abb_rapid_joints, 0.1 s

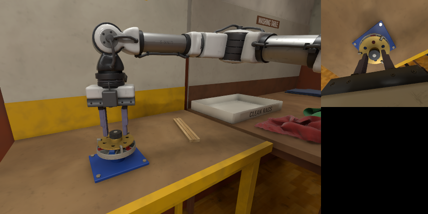R joints -8 98 -89 96 -83 90 -75, 539 441 95, 1 0 -100, -2 -100 0, 39. Torso joints 586. Base. Camera 137 385 265, 95 -16 -26, -17 -99 0
MoveAbsJ [-7.7,97.5,-89.3,96.0,-82.9,89.9,-75.2], vmax, fine, tool0;
g_MoveTo 38.9;
Set_torso [586.3];
Set_base [0.0,0.0,0.0];

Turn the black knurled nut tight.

MoveAbsJ [-7.8,96.7,-88.6,96.1,-83.8,90.9,-104.9], vmax, fine, tool0;
Set_base [-0.1,-0.2,0.0];
